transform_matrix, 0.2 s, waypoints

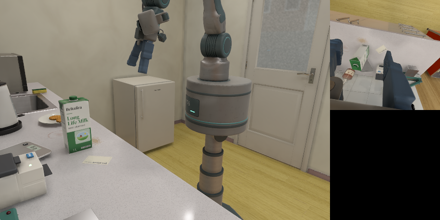R 498 237 304, 23 6 -97, -17 99 2, 90. Camera 731 1018 400, -37 -89 -29, -93 38 1
matrix: -0.958 -0.166 0.232 0.498 -0.157 0.986 0.058 0.237 -0.238 0.020 -0.971 0.304; gripper: 0.090

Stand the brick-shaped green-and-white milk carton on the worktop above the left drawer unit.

matrix: -0.931 -0.210 0.299 0.549 -0.196 0.978 0.078 0.218 -0.308 0.014 -0.951 0.301
